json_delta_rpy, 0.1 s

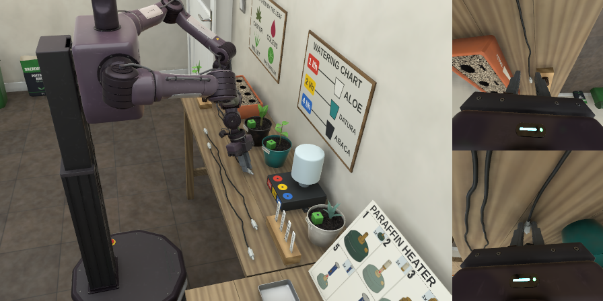R 515 -59 18, 23 -35 -91, 82 57 -1, 16. L 513 378 105, 9 41 -91, -98 20 0, 30. Base. Camera 81 -1251 1000, 23 78 -58, 97 -26 3

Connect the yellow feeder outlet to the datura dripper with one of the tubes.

{"right": {"grip": 0.00}}
